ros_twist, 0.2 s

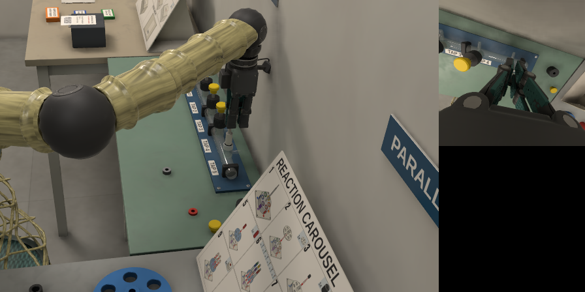R 785 -127 148, -1 0 -100, 14 -99 0, 6. Camera 616 -1268 881, 9 81 -58, 100 -7 7

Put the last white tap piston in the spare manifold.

twist: {linear: {x: 0.002, y: 0.000, z: -0.054}, angular: {x: 0.00, y: 0.00, z: 0.00}}
gripper: {position: 0.000}
